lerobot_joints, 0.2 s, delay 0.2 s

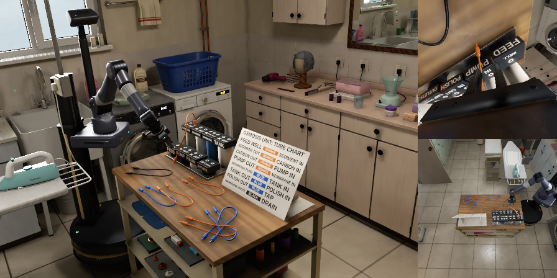R joints 39 53 74 38 62 -93, 538 -233 120, 31 44 -84, -58 79 19, 28. Torso joints 531. Base. Camera 1107 -2129 935, -17 91 -37, 99 16 -6
{"j1.pos": 39.0, "j2.pos": 52.7, "j3.pos": 73.6, "j4.pos": 37.6, "j5.pos": 61.5, "j6.pos": -93.1, "grip.pos": 25, "t1.pos": 531.2, "forward.pos": 0.0, "left.pos": 0.0, "turn_left.pos": 0.0}

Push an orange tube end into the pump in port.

{"j1.pos": 38.9, "j2.pos": 60.9, "j3.pos": 65.5, "j4.pos": 33.2, "j5.pos": 64.4, "j6.pos": -92.3, "grip.pos": 25, "t1.pos": 531.3, "forward.pos": 0.0, "left.pos": 0.0, "turn_left.pos": 0.0}
